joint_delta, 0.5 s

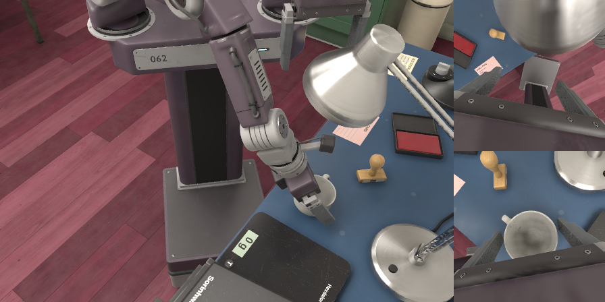R joints -34 68 80 60 30 -113, 413 188 40, -4 49 -87, 100 7 0, 110. L joints -2 -6 128 0 58 2, 295 180 306, 0 0 -100, 0 -100 0, 110. Torso joints 719. Camera 887 -65 746, -66 9 -74, 14 99 -1

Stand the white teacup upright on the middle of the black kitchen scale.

R501505496507502493467 L500501499500500500500
